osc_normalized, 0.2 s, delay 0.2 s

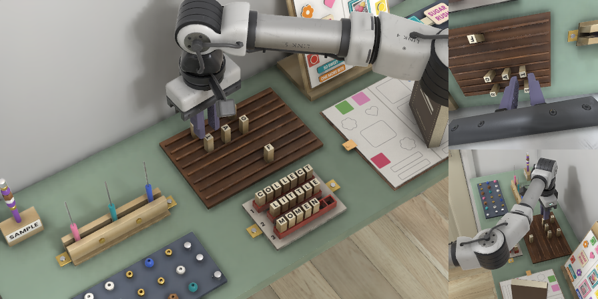R 860 83 820, 0 0 -100, 8 100 0, 19. Camera 247 573 1769, 46 -40 -79, -67 -74 -2

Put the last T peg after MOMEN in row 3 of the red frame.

[0.000, 0.001, -0.078, 0.000, 0.000, 0.000, 0.66]
